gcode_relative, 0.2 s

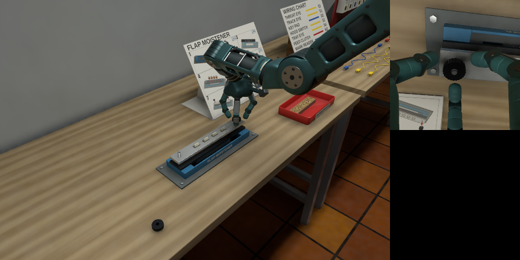R 540 16 76, 0 0 -100, 24 97 0, 47, tips 0 -32 152, 27 15 152, -28 16 152. Base. Camera -81 563 590, 71 -43 -56, -55 -84 -5

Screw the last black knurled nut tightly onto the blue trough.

G91 G1 X0.0 Y0.0 Z0.0 A0.0 B0.0 C0.0 S46.8
M100 (middle) 1.5 -0.2 0.0
